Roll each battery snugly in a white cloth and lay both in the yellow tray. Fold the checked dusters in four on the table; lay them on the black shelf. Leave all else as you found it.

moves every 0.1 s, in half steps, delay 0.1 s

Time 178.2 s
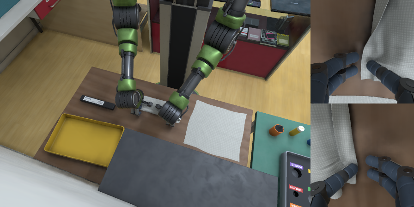C562 R475721363500600500466500406014t500484646i512514647m488515647e470626424 L518721348500600500534500594013t500516645i512486646m488486646e561624390

R494502482484500506500i500504500m500504500 L496500482484500506500t500504500
R494500478484500506500t500495500i500506500m500505500 L494498478486500504500t500505500i500495500m500495500
R492498474486500504500 L492498474486500504500t500504500i500496500m500496500
R492498472488500504500m500503500 L492498472488500504500
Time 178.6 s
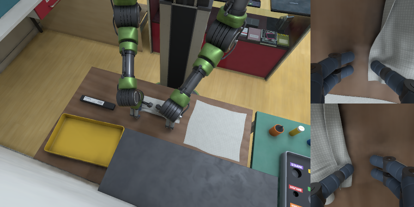C562 R474722360497600491466491406026t500478646i512520647m488521647e470626426 L517722344496600491534509594026t500522645i512479646m488479646e563625392

R491498470490500504500t500498500i500502500 L489498470490500504500i500498500
R491498470492500502500 L492498472492500502500
R492498472494500502500t500498500i500502500m500502500 L492498474494500502500t500501500i500499500m500499500
R492496478i500501500 L494496478i500499500
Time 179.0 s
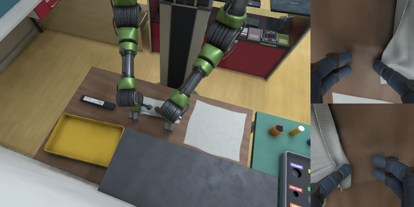C562 R472721355495599485467484407032t500475646i512524647m488523647e470626424 L515722339494599485533516593031t500525645i512477646m488477646e562625391

R494494482t500497500i500502500m500502500 L494494482t500502500i500498500m500498500
R496490486 L496488486
R498484490i500502500m500502500 L498482490t500502500i500498500m500497500
R498476492 L498476492i500498500
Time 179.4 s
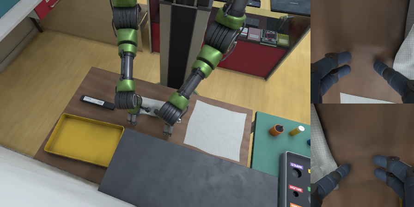C562 R471721351494599484467483407036t500472646i512525647m488525647e470625422 L514721336494599484533517593034t500526645i512475646m488475646e561624389

R498470494i500502500m500502500 L498472494t500502500i500498500
R498468496 L498468494
R498468498t500499500 L500468496m500499500
R500474500 L500472498t500501500i500499500
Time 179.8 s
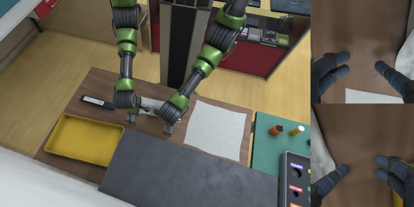C562 R470717350494599484467483407039t500472646i512527647m488527647e470625422 L514717335494599484533517593038t500528645i512473647m488473646e561624389

R500480500 L500480500
R502486500 L500488502
hold
hold
